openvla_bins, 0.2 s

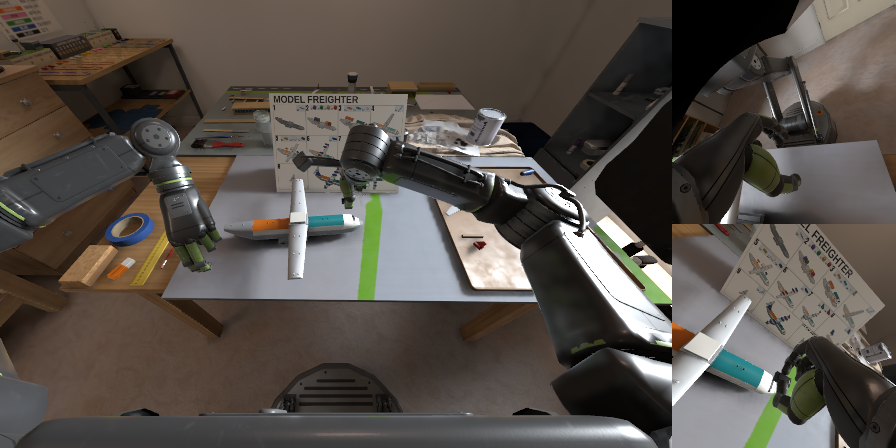R 29 -57 561, 1 67 74, -1 -74 67, 3, tips 18 33 107, 19 58 108, 6 45 63, -11 42 56, -22 42 51. L -285 60 475, -1 66 75, -43 -68 59, 55, tips 15 -11 124, 23 -82 125, 6 -82 125, -10 -41 66, -22 -39 60. Base. Head 0 49. Camera 535, 0 -65 -76

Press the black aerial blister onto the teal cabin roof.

97 131 141 126 124 125 1 128 128 128 128 128 128 128 128 128 128 128 128 128 128 128 128 128 128 128 128 128 148 128 128 128 128 128 128 128 128 128 128 128 128 128 128 128 128 128 128 128 128
